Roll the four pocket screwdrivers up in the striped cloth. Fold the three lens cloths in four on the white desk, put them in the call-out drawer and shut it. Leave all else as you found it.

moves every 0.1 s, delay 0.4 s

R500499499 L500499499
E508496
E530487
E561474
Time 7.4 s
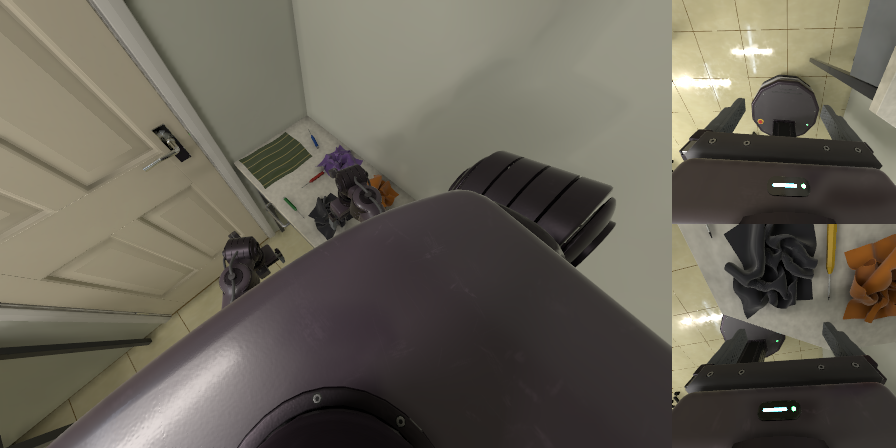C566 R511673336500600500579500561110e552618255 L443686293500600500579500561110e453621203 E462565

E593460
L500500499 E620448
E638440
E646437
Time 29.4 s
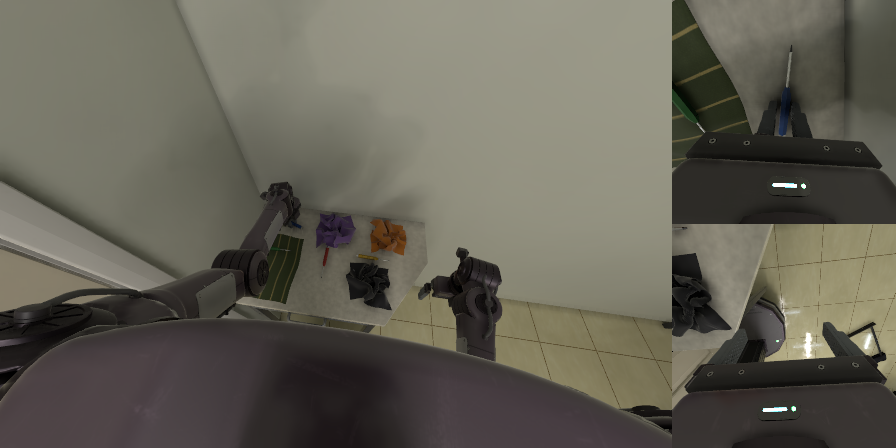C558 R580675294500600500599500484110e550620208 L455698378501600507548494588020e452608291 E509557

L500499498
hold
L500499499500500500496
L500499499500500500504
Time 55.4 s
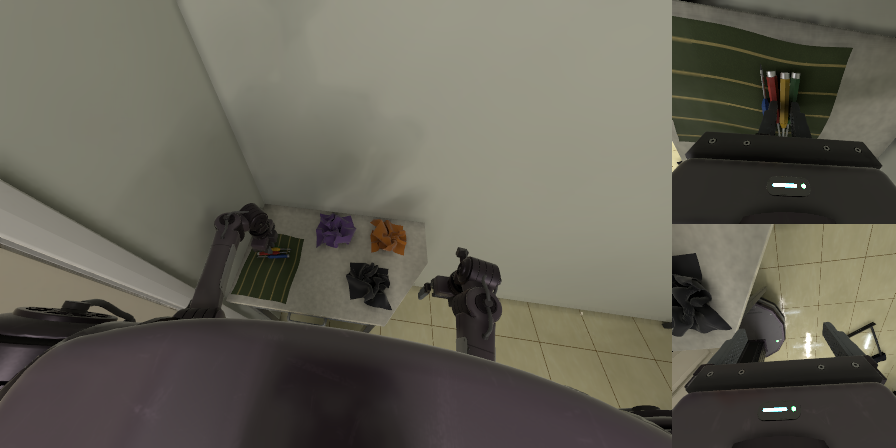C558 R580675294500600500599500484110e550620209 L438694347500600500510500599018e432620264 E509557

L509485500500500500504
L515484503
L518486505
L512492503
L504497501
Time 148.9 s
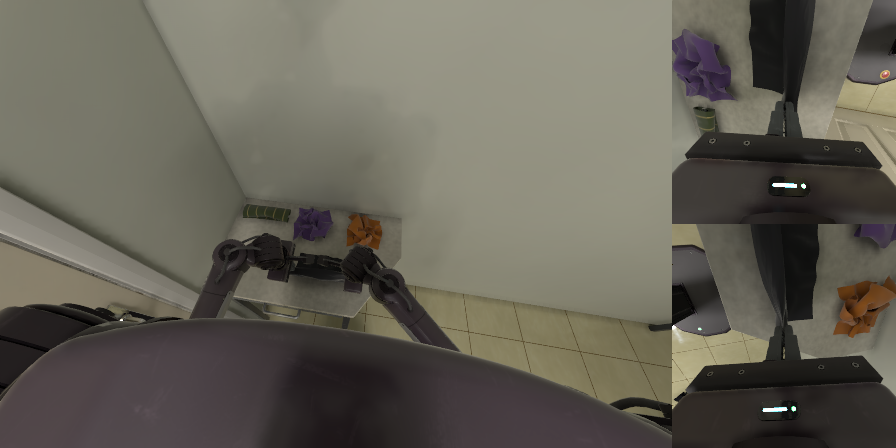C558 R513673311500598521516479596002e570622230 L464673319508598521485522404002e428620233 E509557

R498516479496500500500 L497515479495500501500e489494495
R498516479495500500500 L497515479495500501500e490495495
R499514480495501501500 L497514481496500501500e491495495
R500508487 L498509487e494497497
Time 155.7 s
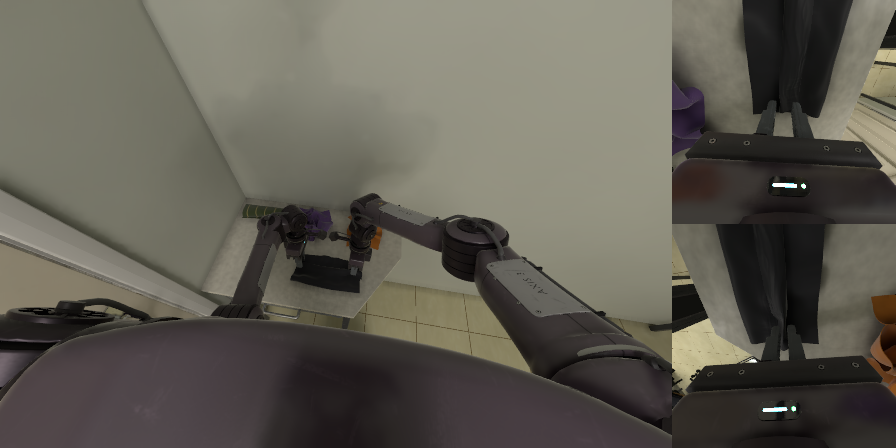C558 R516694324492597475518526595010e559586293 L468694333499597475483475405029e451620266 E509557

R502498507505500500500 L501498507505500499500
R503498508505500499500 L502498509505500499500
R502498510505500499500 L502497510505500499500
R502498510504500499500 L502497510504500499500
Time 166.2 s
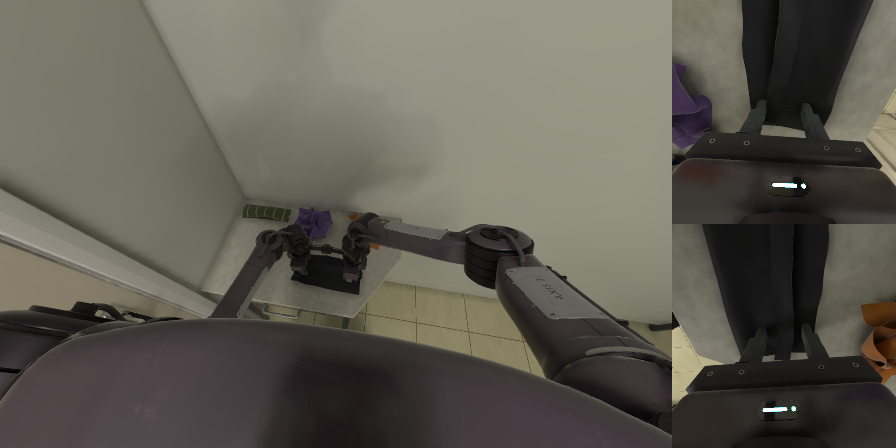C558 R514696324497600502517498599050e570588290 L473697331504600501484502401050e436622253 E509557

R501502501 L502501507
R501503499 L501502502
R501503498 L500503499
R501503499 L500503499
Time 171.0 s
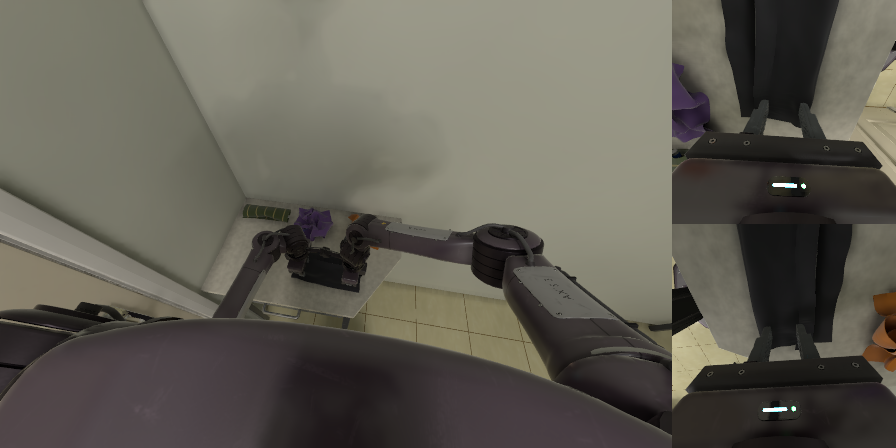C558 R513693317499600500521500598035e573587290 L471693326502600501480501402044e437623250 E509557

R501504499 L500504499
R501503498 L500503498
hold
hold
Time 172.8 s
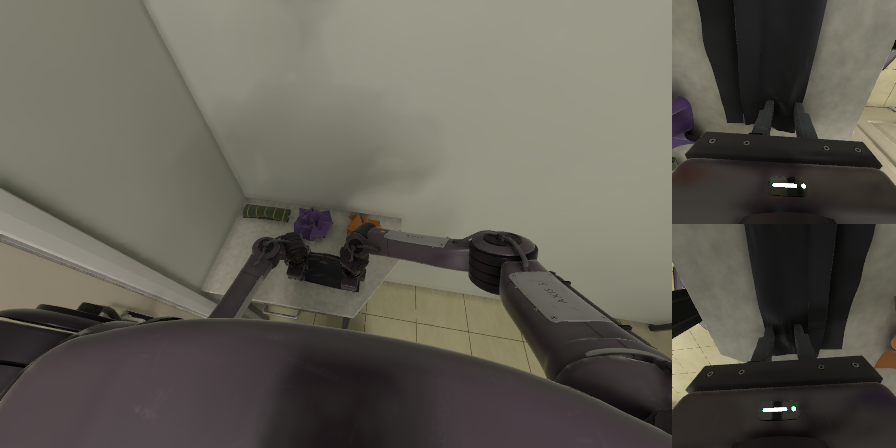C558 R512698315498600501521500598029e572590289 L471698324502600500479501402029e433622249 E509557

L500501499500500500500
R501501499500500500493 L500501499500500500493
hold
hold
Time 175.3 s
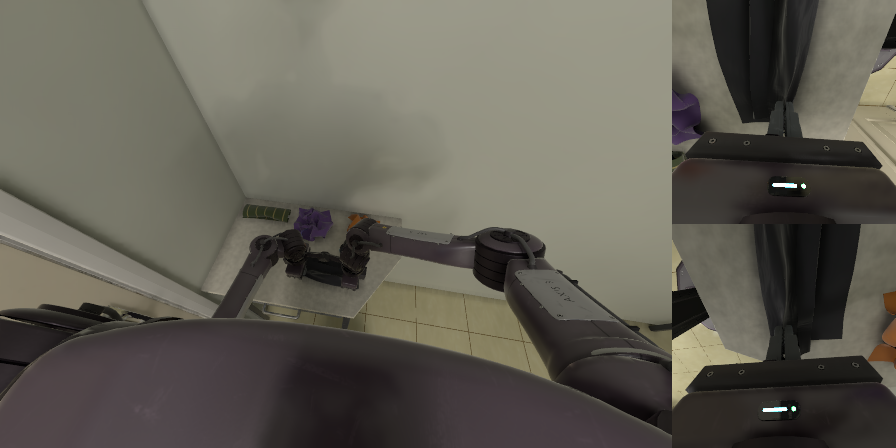C558 R512693315498600500522500598002e574589289 L471693324502600500479501402002e436623247 E509557

R502481505 L501480506
R501481505 L501480505
R501482506 L501482505
R501489502 L501489503
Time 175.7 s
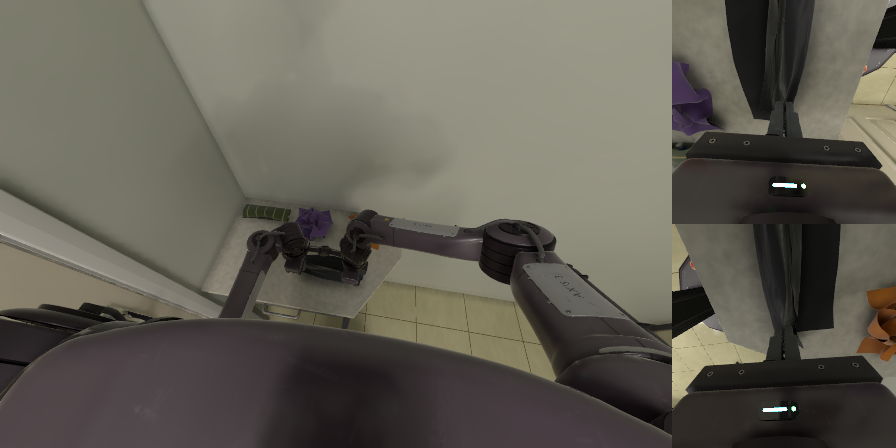C558 R513686317498600500522500598002e576585291 L471686326502600500479501402002e442623246 E509557

R501496500
hold
hold
hold
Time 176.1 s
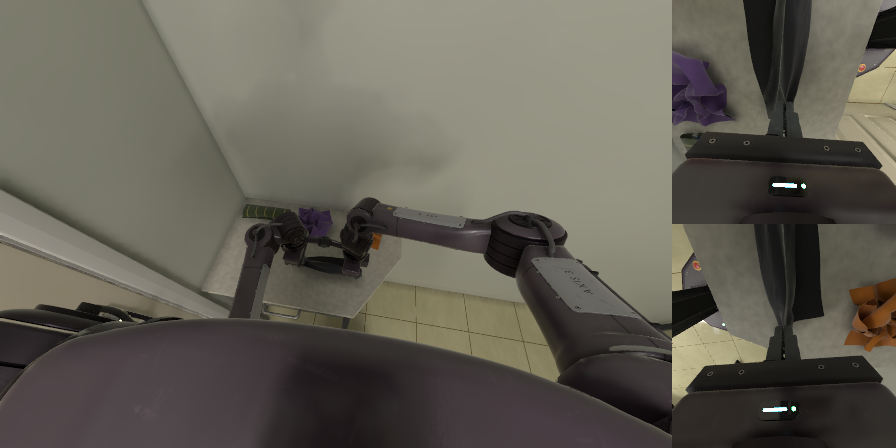C558 R513678319498600500522500598002e577581292 L471678328502600500479501402002e451623247 E509557

hold
hold
R500500498 L500500498
R499505496500499500500 L500505495500499500500
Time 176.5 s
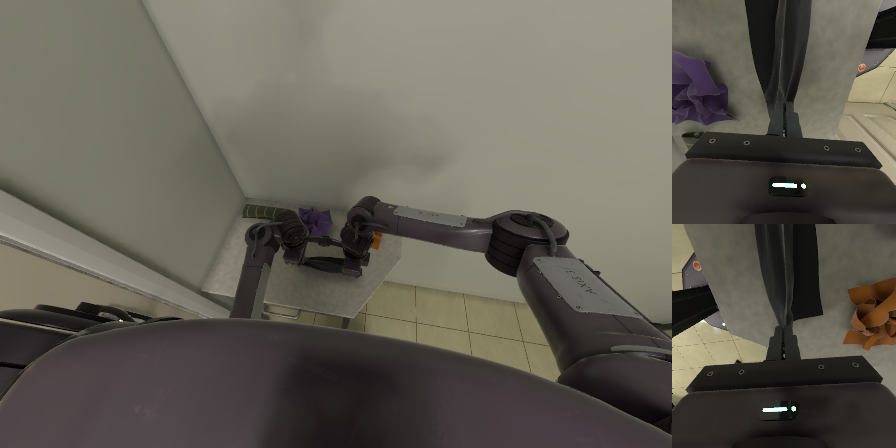C558 R513678319498600500522500598002e577581292 L472678329502600500479501402002e452623247 E509557

R499510493 L499509493
R499512491501499500500 L498511491500499500500
R499512491501499500500 L499512490
R499512491 L499512490
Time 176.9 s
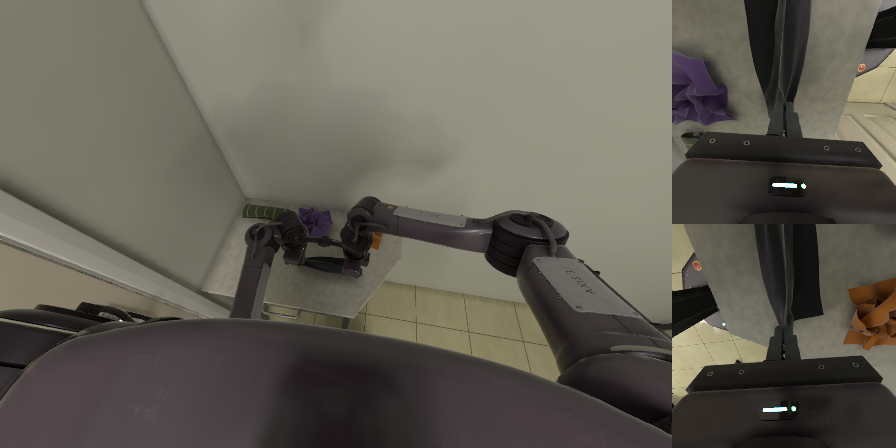C558 R513678319498600500522500598002e577581292 L471678328502600500479501402002e452623247 E509557

R499511491 L499512490
R499511490 L499512490
R499512490 L499512490
R499512491 L499512490
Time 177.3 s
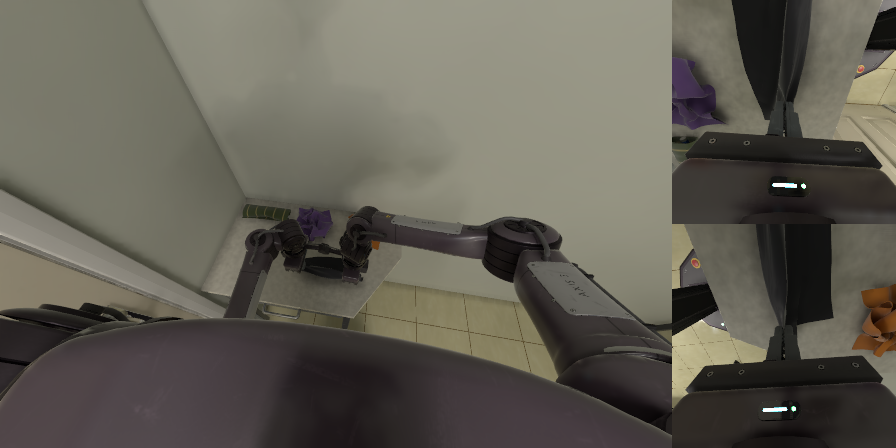C558 R513684316499600501520500598002e577584291 L471684325502600500480501402002e446623245 E509557

R499512490 L498511490
R499510491 L499510490
R499509492 L499509491
R499509492 L499509491
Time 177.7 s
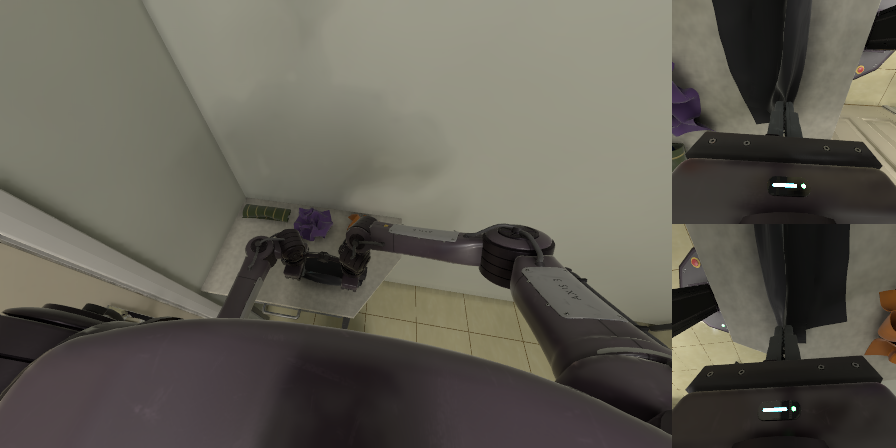C558 R512689312499600501520500598002e576587290 L470689321502600500480501402002e440623243 E509557

R499509492 L499509492
R500506495 L500506495
R500503498 L500503498
R500502499 L501502499
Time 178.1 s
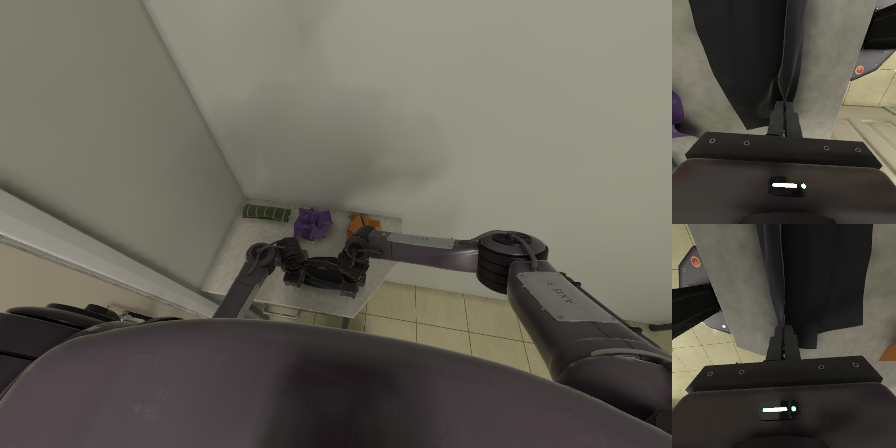C558 R512694309499600501520500598002e576589288 L470694317502600500480501402002e434622241 E509557

R500503498 L501502499
R501503498 L500503499
R501502499 L500503499
hold
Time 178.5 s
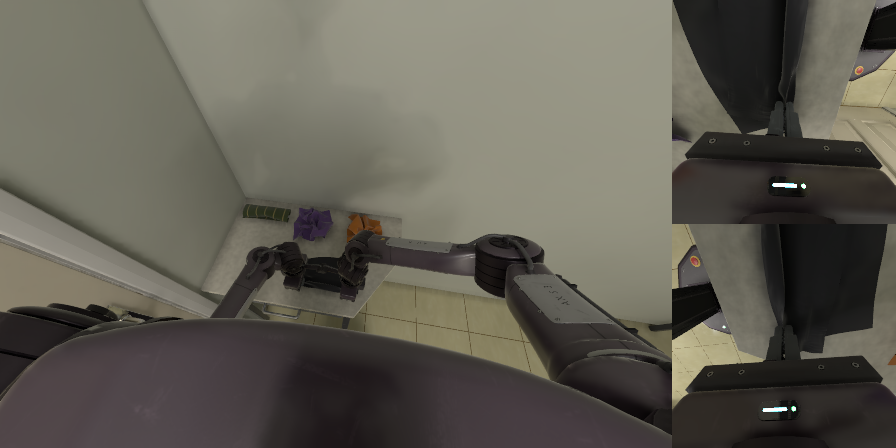C558 R511696307499600501520500598002e575591287 L469697315502600500480500402002e431622241 E509557

hold
hold
hold
R501501499500500500510 L500501498500500500510
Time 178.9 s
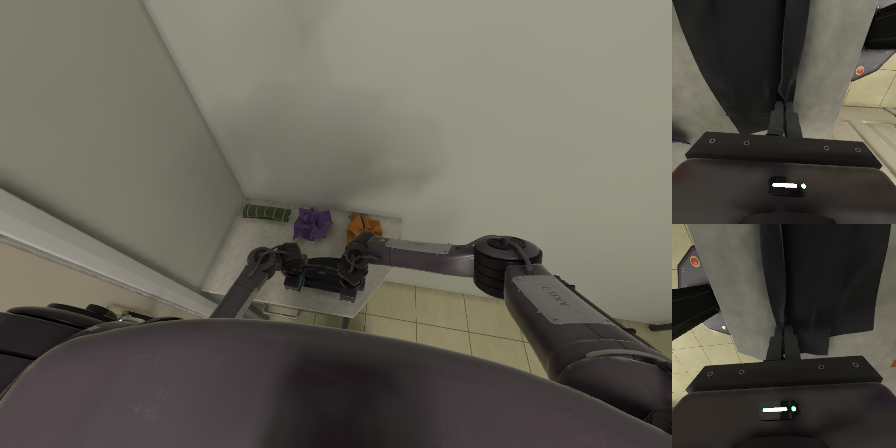C558 R511698307498600501520499598002e575591287 L470697316502600500480501402002e430621242 E509557

R501501499500500500507 L500501498500500500507
hold
hold
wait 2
R500501499500500500497 L500501499500499500497
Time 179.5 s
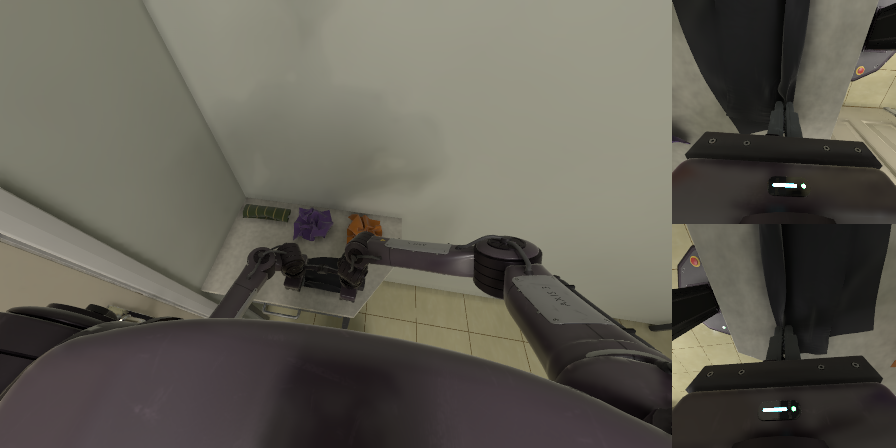C558 R511698307499600501520500598002e575591287 L470697316502600501480501402008e430621242 E509557

hold
R500501498500500500510 L499501498500500500510
R500501497 L499502497
R500501495500500500515 L499502495499500500515
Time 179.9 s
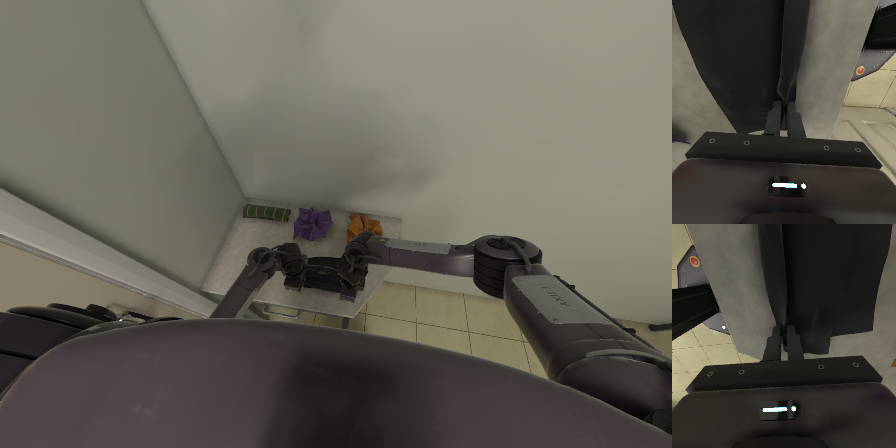C558 R511698307499600501520499598003e575591287 L470697316502600501480501402003e430621242 E509557

R500501495 L499501494
R500501496500500500510 L499501494500500500520
R500501495 L499502496
R500501495499500500506e499498501 L499501496500500500505
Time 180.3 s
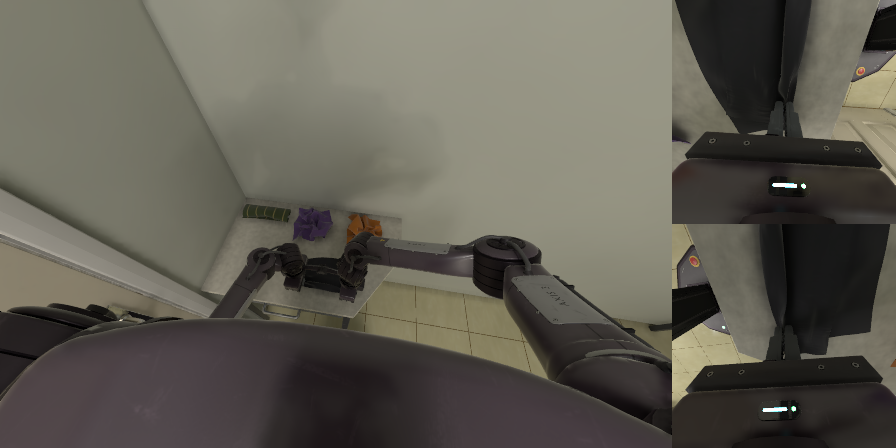C558 R511698307499600501520499598005e574592287 L469697315502600501481501402002e429621242 E509557

R500501496 L499501495
R500501496500500500505 L500502495500500500506
R500501495 L500502495
R501501495500500500505 L499502494499500500505
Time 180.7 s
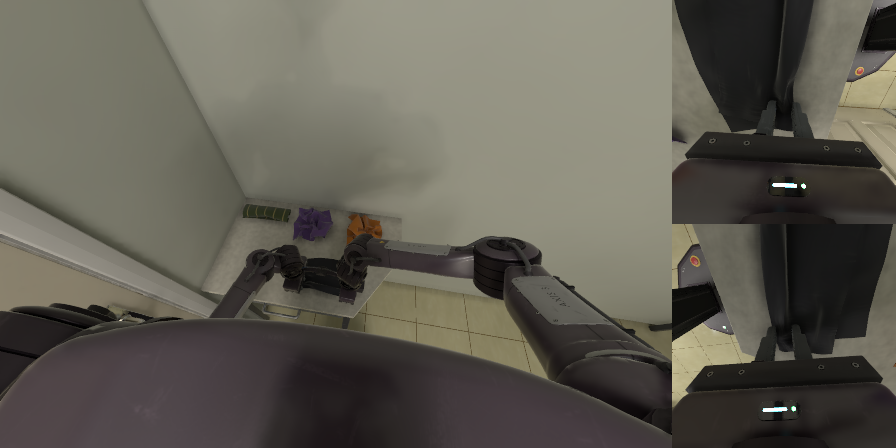C558 R511698306499600501520499598027e575592287 L469697314502600501481501402027e429621240 E509557

R501501495 L499502494
R500501496 L500502495
R500501496 L500502495
R500501496
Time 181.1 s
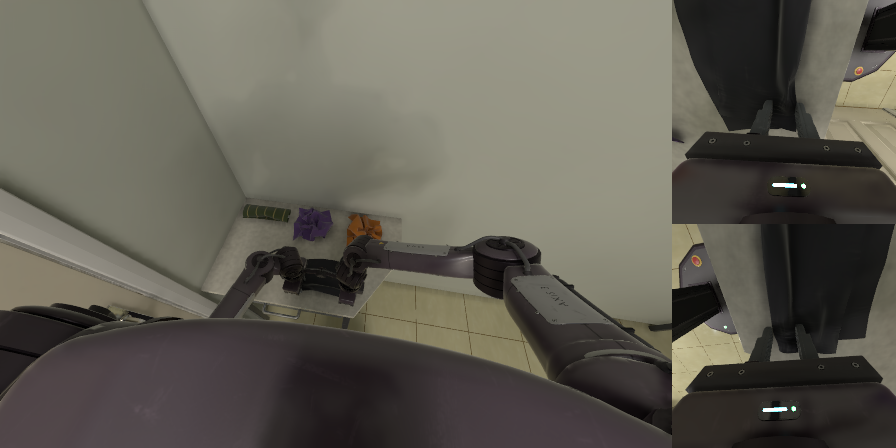C558 R510698304499600501520499598037e574592287 L469698313502600501481501402037e428621240 E509557

hold
L499502497
hold
hold
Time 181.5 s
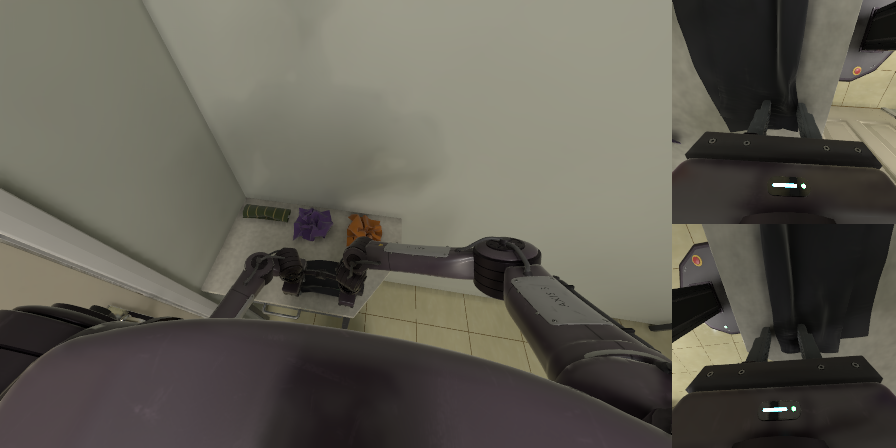C558 R510698303499600501520499598038e575592287 L469698312502600500481501402037e428621239 E509557

hold
R501495498 L500496498
R502488498 L500489498
R506481498 L498481499
R512477497 L495477499
R514475497 L494475500
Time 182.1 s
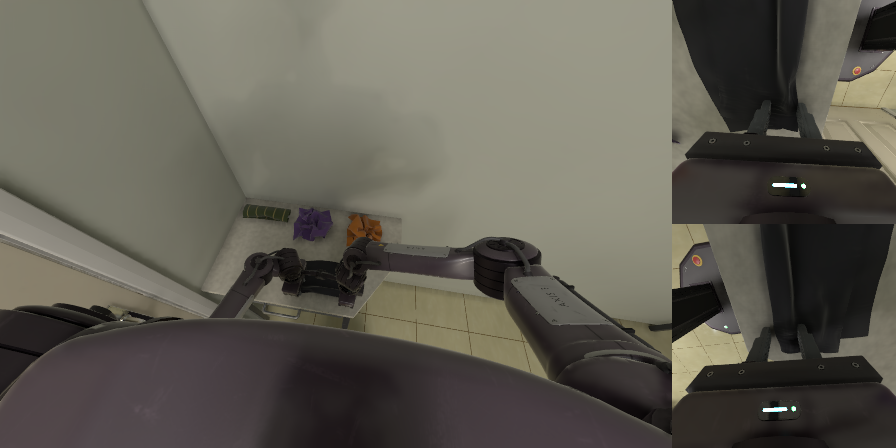C558 R510698303499600501520499598038e575592287 L469697311502600500481501402037e428621238 E509557

R514477497 L494477500
R509487497 L496486499
hold
R499499499
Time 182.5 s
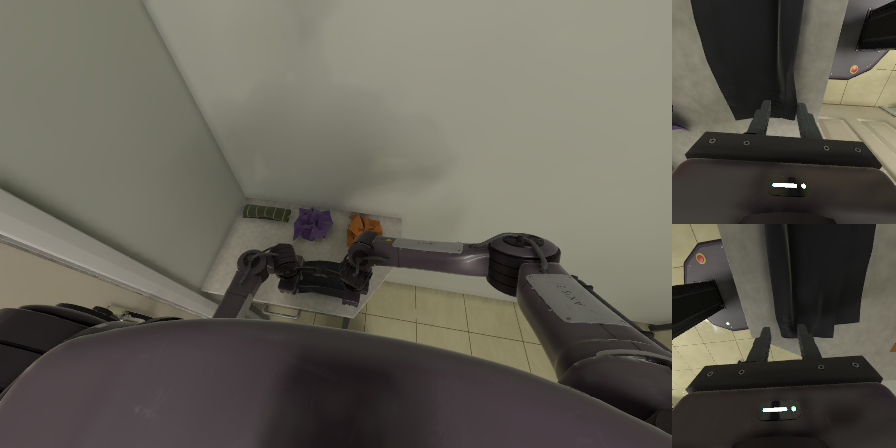C558 R514689302499600501520500598038e580589287 L467689311503600500481501402038e434621234 E509557

hold
hold
hold
R500501504500507500500 L500500502
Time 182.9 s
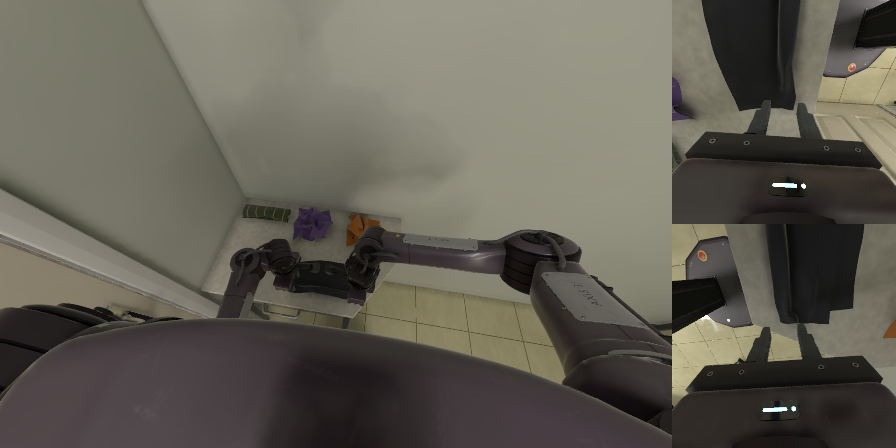C558 R516684302499600501520500598038e584586287 L465684311502600500481501402038e442622232 E509557

R499502509500515500500e496501501 L499501505500499500500
R499502511500518500500 L498502506
R499501512500518500500 L498502506500499500500
R499501511500518500500 L498502506
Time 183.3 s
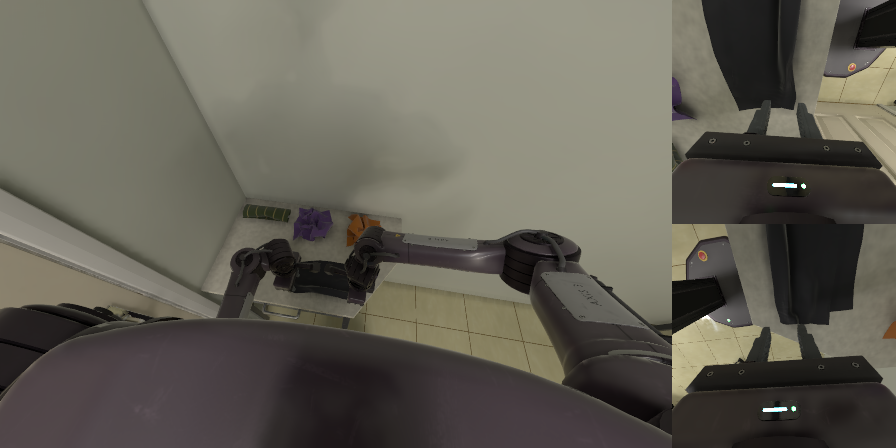C558 R516684302499600501522500598038e584586287 L466684311502600500481500402038e442622232 E509557

R499501510500518500500 L498501506501499500500
R499502510500518500500 L498501505
R499502510500518500500 L498501505500499500500
R500501510500518500500 L498502506500498500500
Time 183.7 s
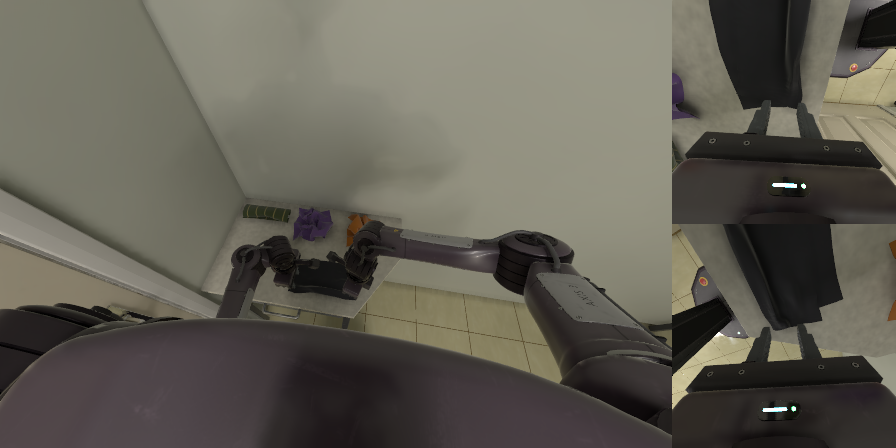C558 R516685307499600500547500588038e583587287 L465685314502600500482500402038e442622234 E509557

R500501510500518500503 L498502506
R499502511500518500500 L498501506
R498501511501518500500 L498501506500499500500
R499501510501518500500 L498501506
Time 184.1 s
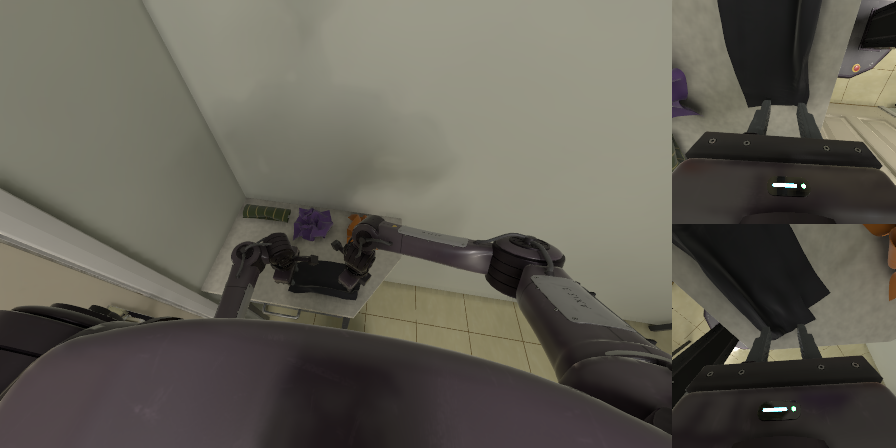C558 R515686312499600500570500572038e580590286 L464686317503600500484501401038e442623237 E509557

R500501510500518500500 L498501505500499500500
R499501510500518500500e491501503 L499501505
R499501510500518500500 L499502506500499500500
R499501511500518500500 L498502506500498500500
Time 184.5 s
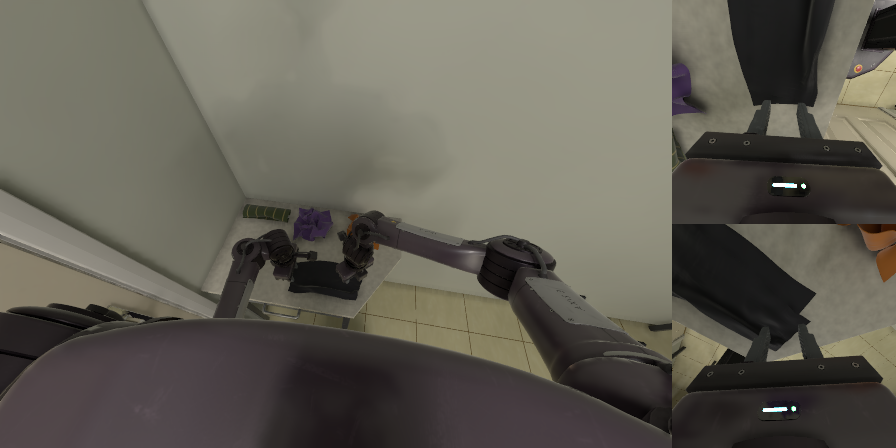C558 R515687317500600501587500550041e578592285 L463687320502600500485500401038e441623240 E509557

R499502511500518500500 L498501506
R499502510500518500500 L498501506501499501500
R500501510500518500500 L498501506
R499501510500517500500 L498501505500499500500
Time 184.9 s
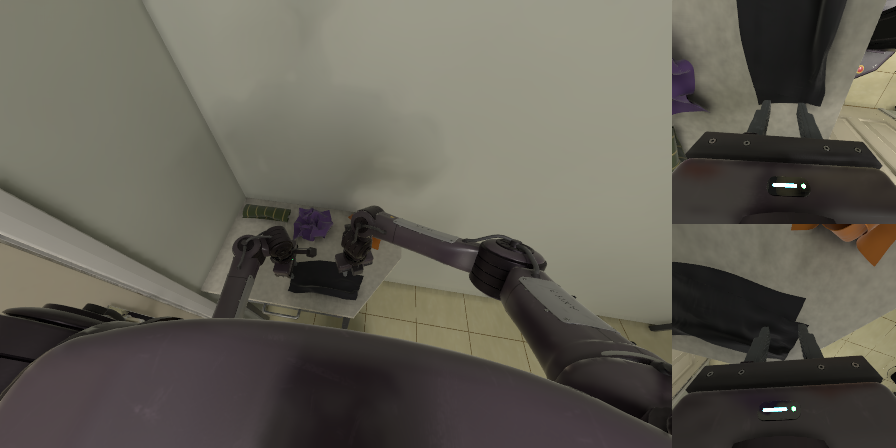C558 R515688322500600500597500523041e575593286 L462688323503600500487500401038e441623242 E509557

R499501509500516500500 L499501505
R500500505501510500500
L500499500
R501499499
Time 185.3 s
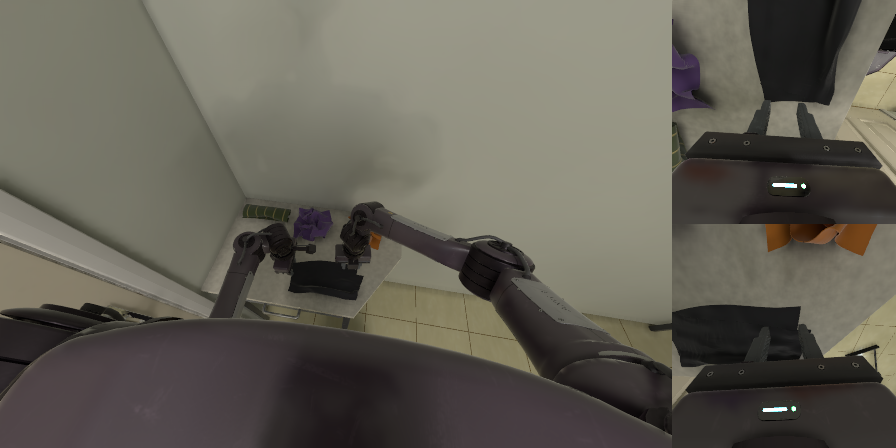C558 R514689327500600500600500496041e571594286 L461689326502600501488501401038e439623245 E509557

R501499499500500500500
hold
hold
R500500499
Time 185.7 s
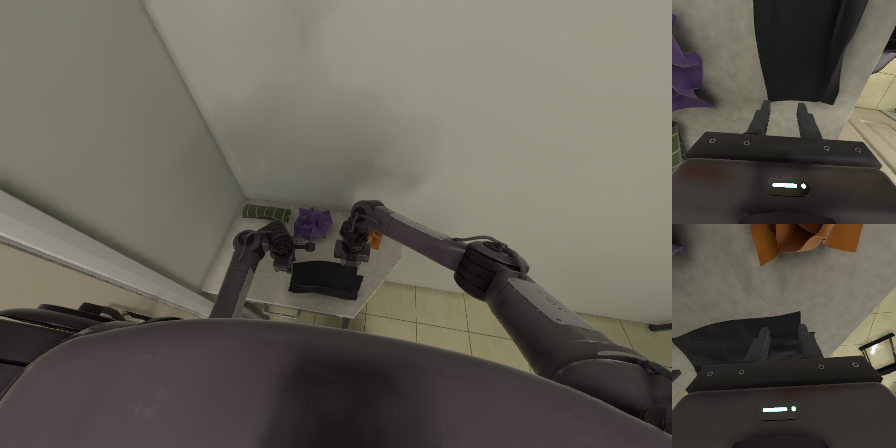C558 R514689329500600500599500484041e569595286 L461689327502600500489500401038e440623246 E509557

Re497507495
R500499499e496515488
Re495519484
Re493519483
Re492518482
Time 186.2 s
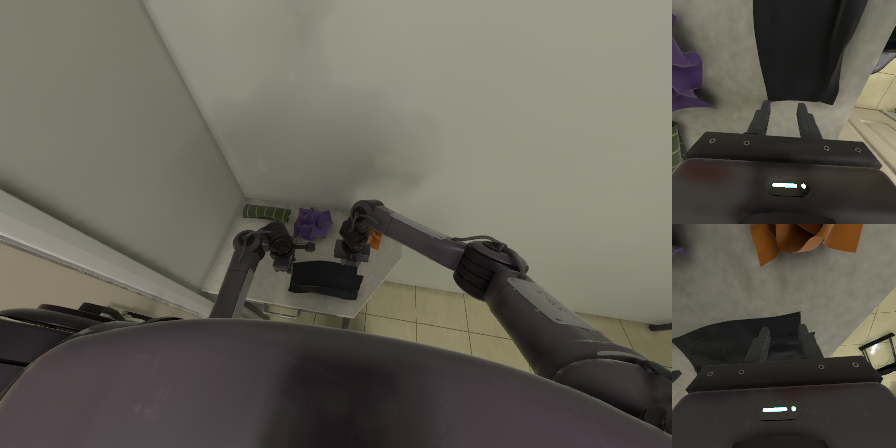C558 R514689330500600500599500484041e569595286 L461689327502600500489500401038e440623246 E509557

Re491516482
Re490515482
Re490515481
Re489514481
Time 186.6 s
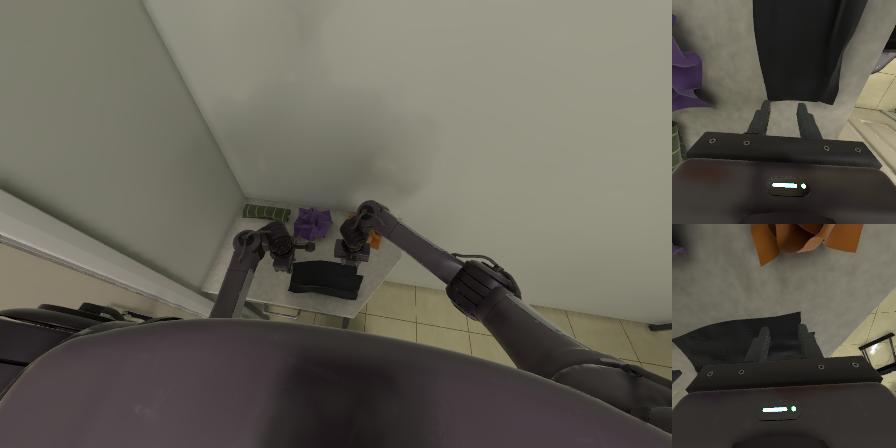C558 R514689330500600500599500484041e567602279 L461689328502600500489501401038e440623246 E509557

Re489513481
Re489512481
Re490510482
Re492507486
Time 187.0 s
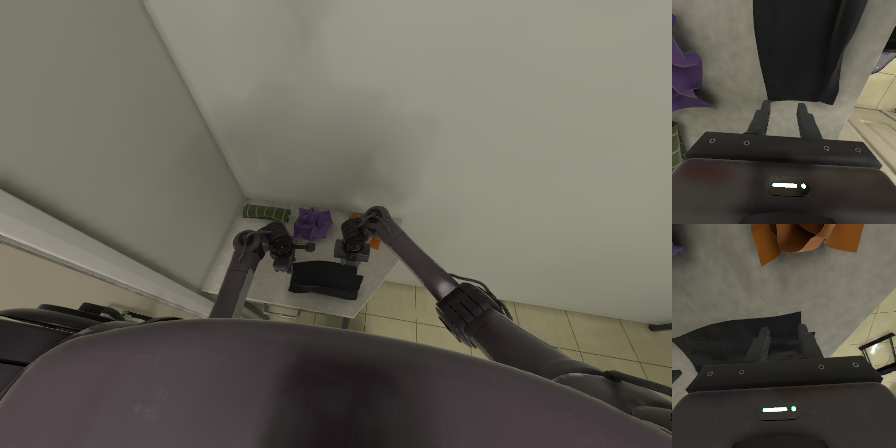C558 R514689330500600500599500484041e563610271 L461689328502600500489500401038e439623247 E509557

R501499499
R501499499
hold
hold
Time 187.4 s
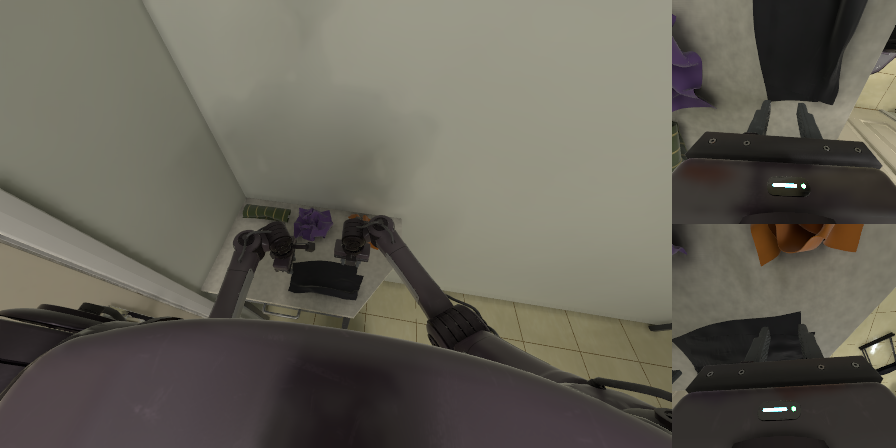C558 R514689330500600500599500483041e558615262 L461689328502600500489501401038e439623247 E509557

R500500499 L500500499
R500506499 L500506499
R500512499 L500512499
R500515498 L500514499e490499503
R501514499 L500513499
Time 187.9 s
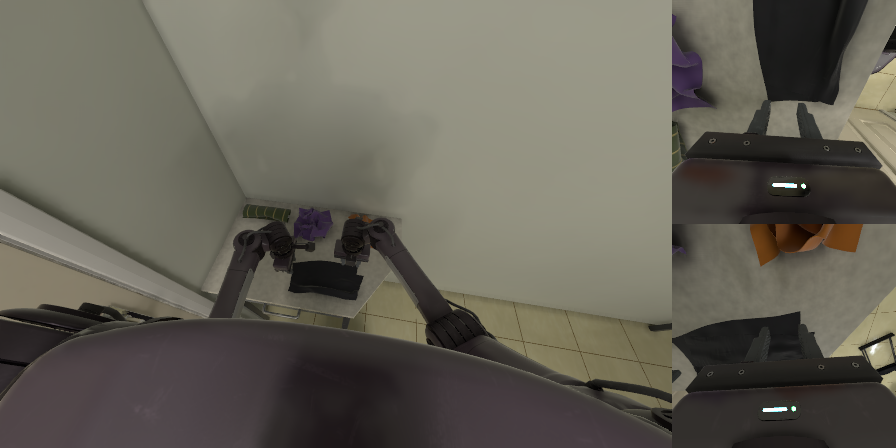C558 R514689330500600500599500484041e557616260 L461689328502600500489500401038e439623247 E509557

R501509499 L501509499
R500505499 L501505499
R500504498 L501504499
R500503498 L500504499
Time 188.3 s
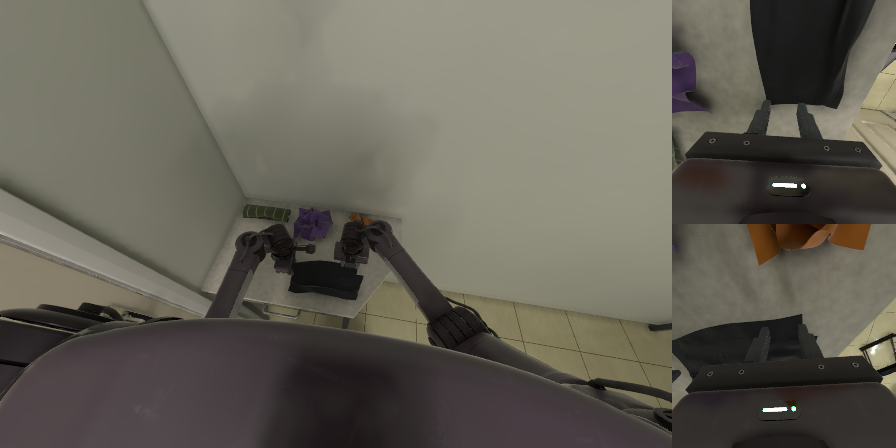C558 R514694329501600500599499484041e558616261 L461694328502600500489500401038e436622248 E509557

hold
R501500500
R501500500500500500494 L500501499500499500495
R500500499
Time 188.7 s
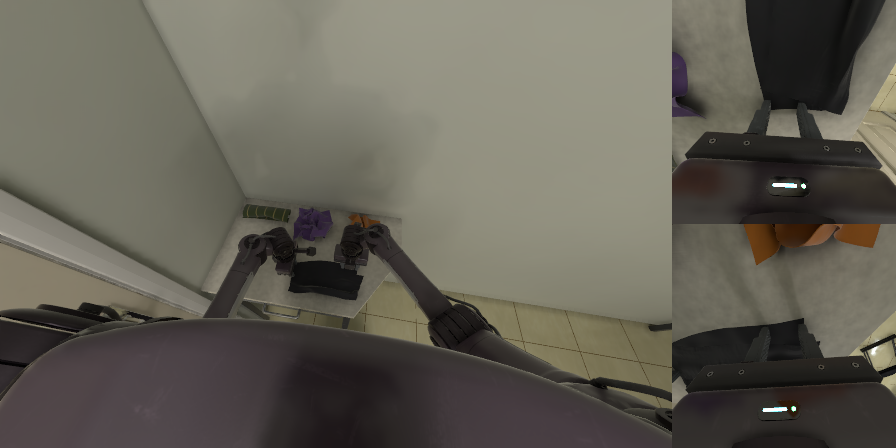C558 R514697329501600500599499484041e559615262 L461697328502600500489500401038e434622248 E509557

hold
hold
hold
hold
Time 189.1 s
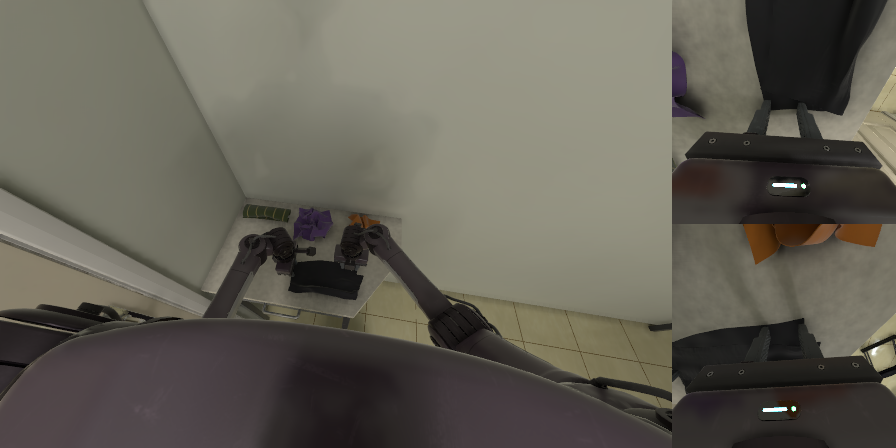C558 R514698330500600500599500484041e559615262 L461698328502600500489500401038e433622249 E509557

R501500499500500500494 L501501499500500500494
hold
hold
L500501498
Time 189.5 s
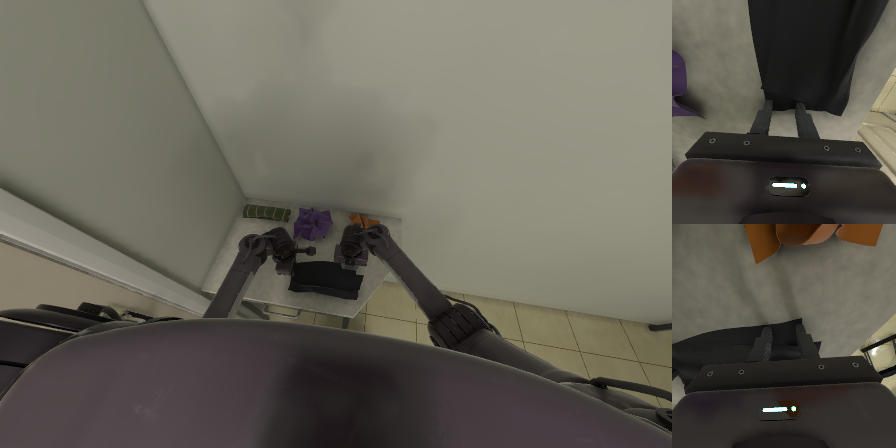C558 R513698330500600500599500483035e559615262 L461698328502600500490500401033e433622249 E509557

R501500499500500500494 L500501498500500500495
hold
hold
hold
R501500499500500500494 L500501499500500500494
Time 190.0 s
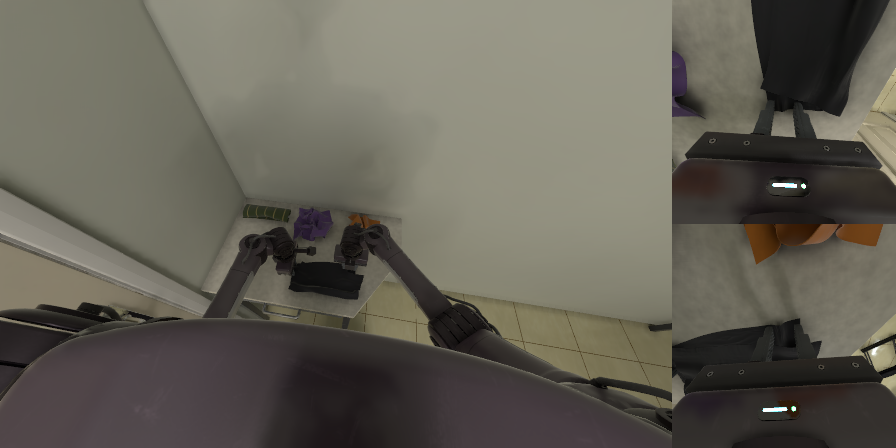C558 R513698330500600500599500484029e559615262 L461698328502600500490500401027e434622249 E509557

hold
hold
hold
R501500499500500500493 L500501499500500500495
